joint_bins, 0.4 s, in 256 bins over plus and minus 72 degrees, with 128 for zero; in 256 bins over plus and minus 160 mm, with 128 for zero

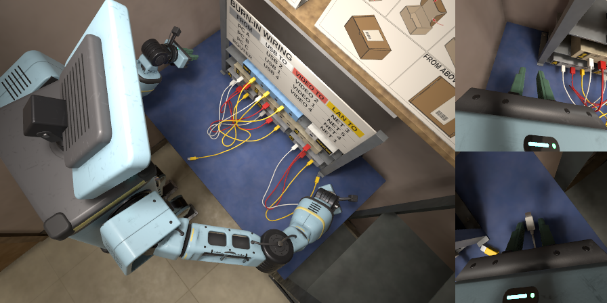R joints 78 52 -99 54 70 -35 43, 583 -567 17, 45 -22 -87, -42 -91 1, 30. L joints 26 2 -3 122 0 -90 3, 513 244 185, 72 0 -70, -1 -100 -1, 24. Torso joints 503. Base. Camera 161 -379 1166, 19 21 -96, 76 -65 0

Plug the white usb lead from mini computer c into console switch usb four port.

128 128 128 127 129 128 127 0 128 128 128 128 128 128 128 55 128 128 128 128
